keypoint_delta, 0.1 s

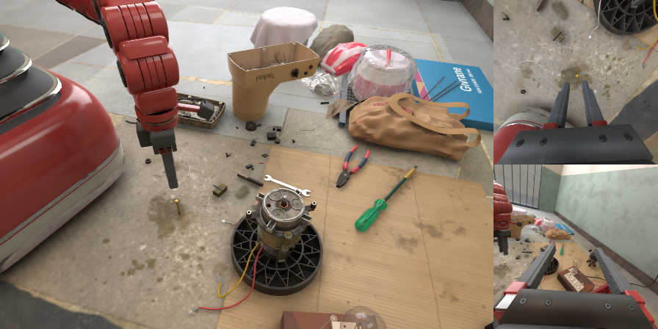R -111 183 0, 76 7 65, 65 -21 -73, 80. L -143 446 415, 0 100 -2, 28 -1 -96, 24. Camera 572, 2 70 71, 100 -2 0

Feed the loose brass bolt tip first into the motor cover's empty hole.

R500500500 L497502496499500507504499499
